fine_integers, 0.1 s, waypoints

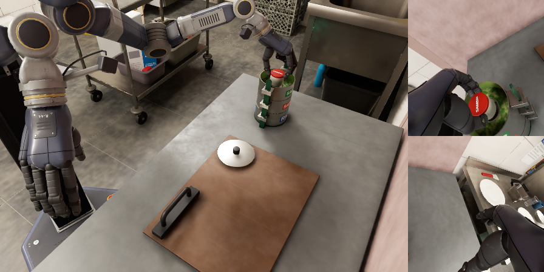R 494 30 315, 0 0 -100, 87 -48 0, 96, tips 15 -12 123, 21 106 124, 4 106 125, -13 107 122, -28 104 102. L 362 729 187, 9 6 -99, -84 -53 -11, 39, tips 15 -19 124, 24 -72 126, 7 -73 125, -10 -43 56, -22 -42 51. Base. Camera 890 1 738, -56 44 -70, 62 78 -1
49431,3023,31516,-27050,-15948,-6,9600,1492,-1204,12306,2112,10564,12424,394,10632,12533,-1256,10667,12163,-2815,10435,10223,36204,72863,18723,-26708,14654,-823,3867,1469,-1914,12416,2407,-7236,12591,722,-7325,12525,-1033,-4301,5561,-2186,-4159,5082,0,0,0

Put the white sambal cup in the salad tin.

49375,3029,31527,-27047,-15946,-33,9600,1492,-1200,12307,2112,10562,12425,393,10631,12533,-1256,10666,12164,-2815,10434,10224,36329,73019,18123,-26733,14708,-804,2416,1615,-3923,12000,2235,-6041,12352,697,-6414,12283,-1009,-4248,5566,-2143,-4155,5079,55,-16,-2
